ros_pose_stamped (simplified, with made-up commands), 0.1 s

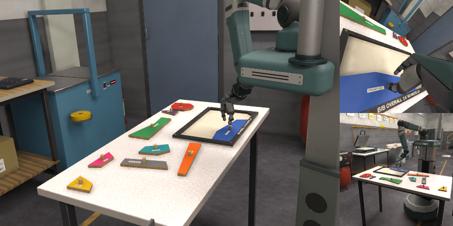R 410 -127 862, 4 -1 -100, 92 -38 4, 16, tips 15 25 124, 15 70 125, 7 43 74. Base. Camera -429 985 1369, 70 -64 -32, -69 -72 -5
pose: {position: {x: 0.4096, y: -0.1266, z: 0.8624}, orientation: {x: 0.832, y: 0.555, z: 0.014, w: 0.016}}
gripper: {position: 0.0165}
thumb: {thumb_x: 0.0152, thumb_y: 0.0247, thumb_z: 0.1239}
index: {index_x: 0.0151, index_y: 0.0696, index_z: 0.1253}
middle: {middle_x: 0.0066, middle_y: 0.0429, middle_z: 0.0737}
base: {forward: 0.0000, left: 0.0000, turn_left: 0.000}

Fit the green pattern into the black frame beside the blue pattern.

pose: {position: {x: 0.4530, y: -0.1038, z: 0.8734}, orientation: {x: 0.809, y: 0.587, z: 0.016, w: 0.009}}
gripper: {position: 0.0170}
thumb: {thumb_x: 0.0150, thumb_y: 0.0247, thumb_z: 0.1239}
index: {index_x: 0.0150, index_y: 0.0692, index_z: 0.1253}
middle: {middle_x: 0.0066, middle_y: 0.0431, middle_z: 0.0742}
